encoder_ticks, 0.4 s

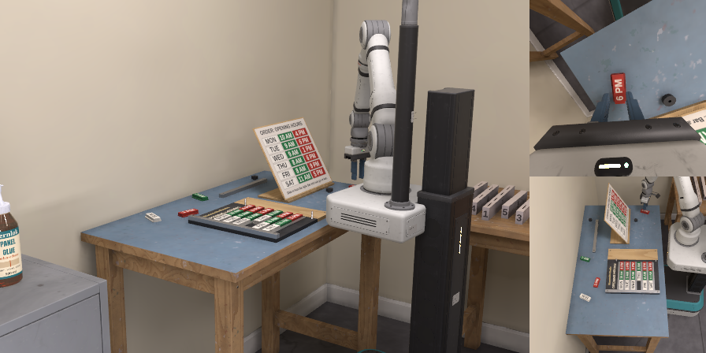R joints 45 30 125 0 24 -32, 359 -301 56, 0 -1 -100, 23 97 0, 29. Torso joints 545. Base. Camera -1015 1860 669, 63 -74 -24, -76 -65 0
2561,2395,3471,2046,2322,1687,29,545,0,0,2048

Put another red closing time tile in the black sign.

2558,2420,3472,2046,2296,1689,39,545,0,0,2048
